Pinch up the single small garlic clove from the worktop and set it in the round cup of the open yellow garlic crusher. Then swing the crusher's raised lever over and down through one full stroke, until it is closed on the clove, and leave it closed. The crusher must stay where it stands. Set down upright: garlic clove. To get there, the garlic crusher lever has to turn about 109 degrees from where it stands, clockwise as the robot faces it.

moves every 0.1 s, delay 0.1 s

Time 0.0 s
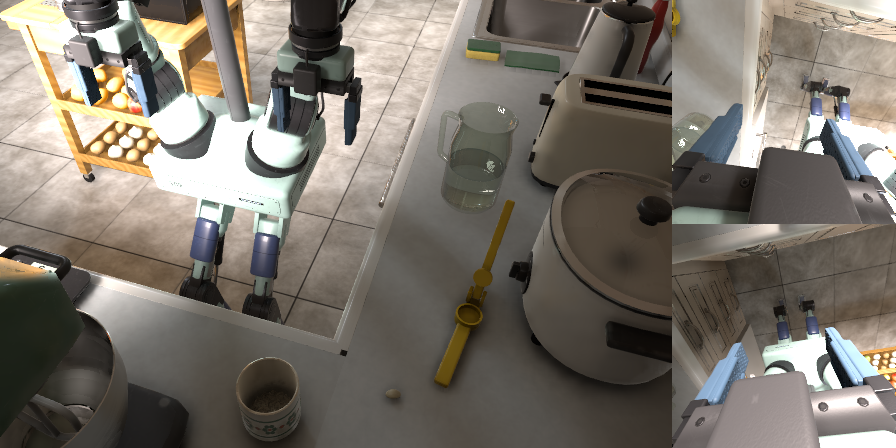C544 R422608421500600500405500531094e401581486 L498610407500600500405500531094e503577477

hold
R500497500e498497499 L500497500
R500489499e494488498 L500489499e501489500
R499478498e490476497 L500478498499500500500e501478499
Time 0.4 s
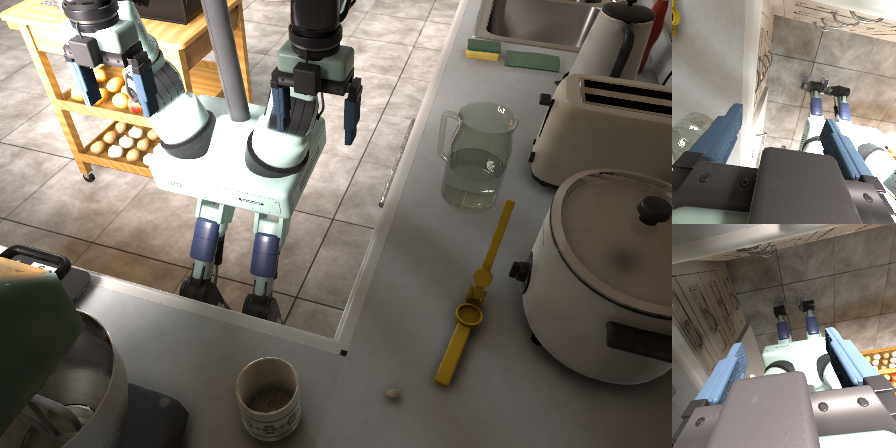C544 R422608421500600500405500531094e401581486 L498610407500600500405500531094e503577477

R499469497499500500500e487467496 L499470497e501470499
R499467497e486462496 L499467497e500467500
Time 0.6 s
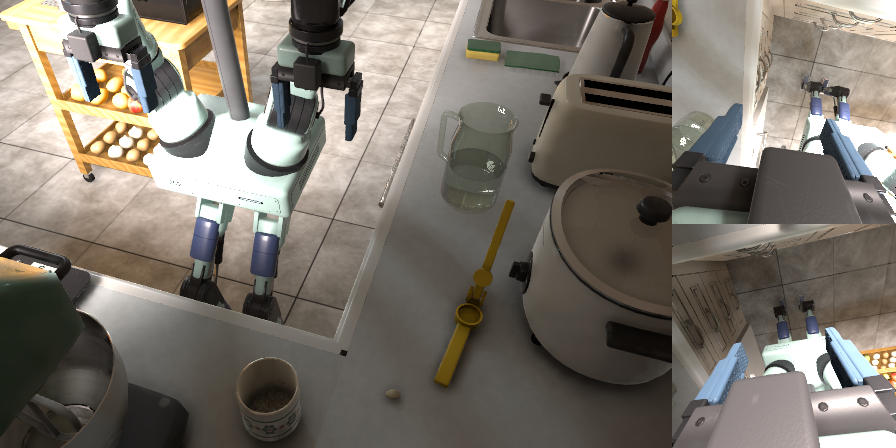C544 R422605421500600500405500531094e400578485 L498607407500600500405500531094e504575476

R499471498e484462498 L499471499e500467501
R500479501e482464499 L500478501e501470503
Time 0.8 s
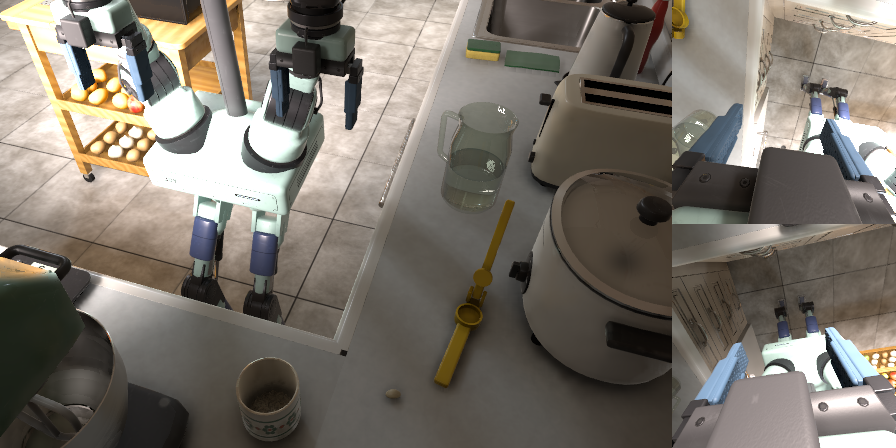C544 R422599421500600499405500531094e398572485 L498601406500600499405500531094e504570476

R501489503501500500500e485476500 L501489503501500500500
hold
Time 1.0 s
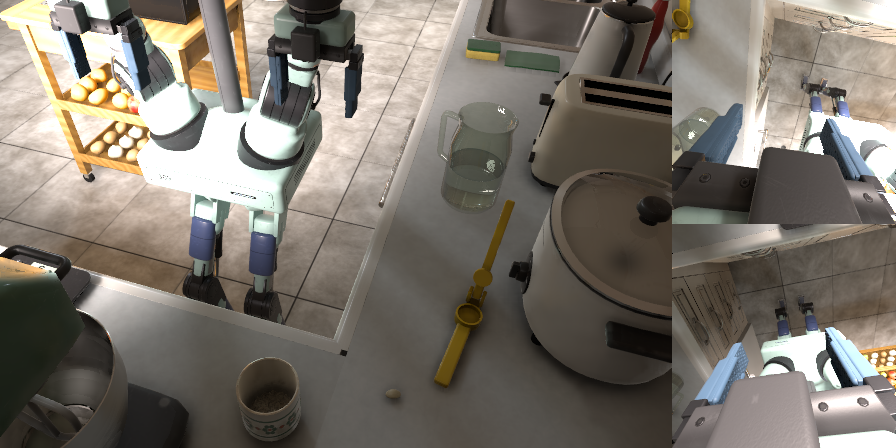C544 R422595421500600499405500531094e395566485 L498597406500600499405500531094e504565477

hold
L501500503
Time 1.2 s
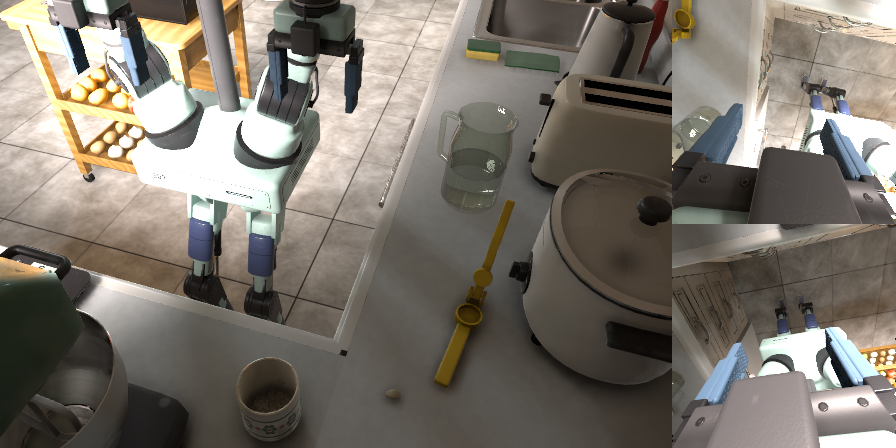C544 R422595420500600500405500531094e393563485 L498596406500600500405500531094e504562477

hold
hold
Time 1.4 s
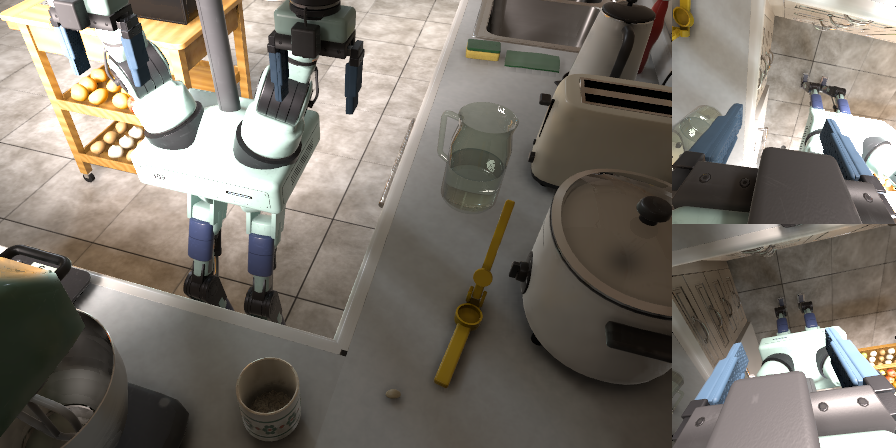C544 R422595421500600500405500531094e393563485 L499596407500600500405500531094e504562478

L500501495
L506507484498497500500
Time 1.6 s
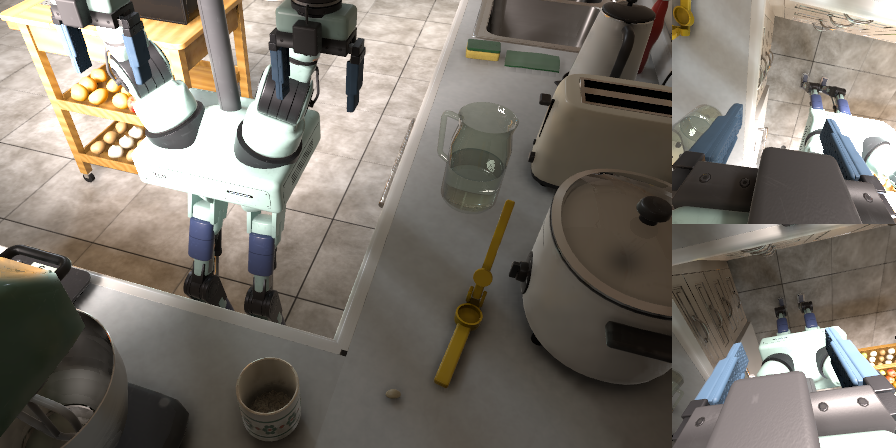C544 R422594422500600500405500531094e393563485 L499596407500600500405500531094e504562478

L513513470495493499500
L519519456491489499500
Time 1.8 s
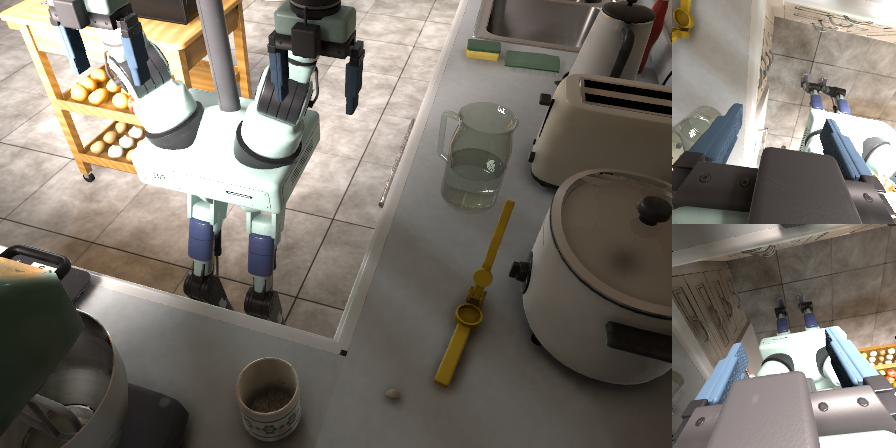C544 R422594421500600500405500531094e393563485 L499597406500600500405500531094e504562477

L523523446489487499500
L524527441489487499500
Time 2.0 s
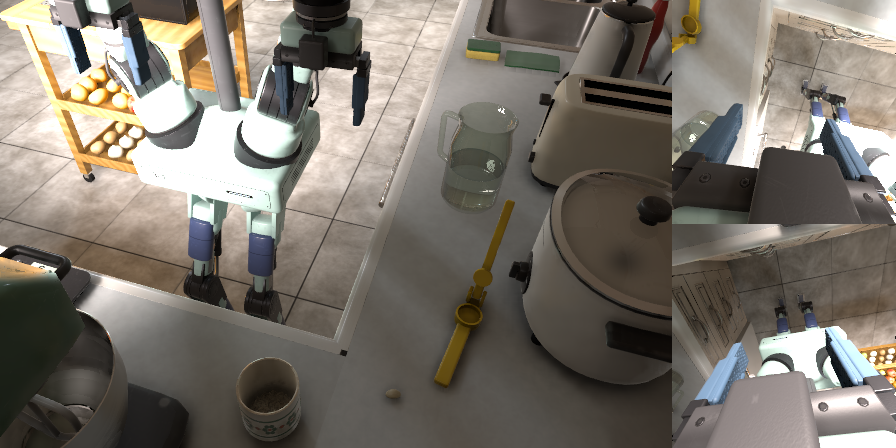C544 R422594421500600500405500531094e393563485 L501600400501600496403502526094e504563474

L525530441489487500500
L525533442489487500500
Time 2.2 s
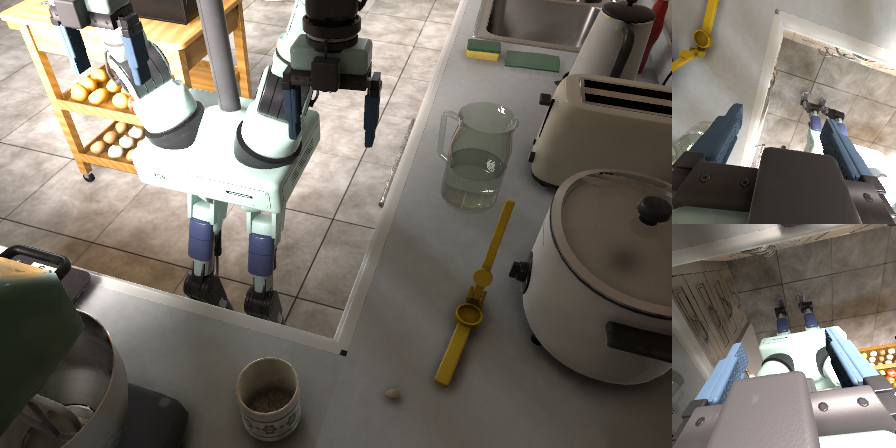C544 R422594421500600500405500531094e393563485 L505604391501600490402503518094e503564469

L524537445489487500500
L522541448489488500500
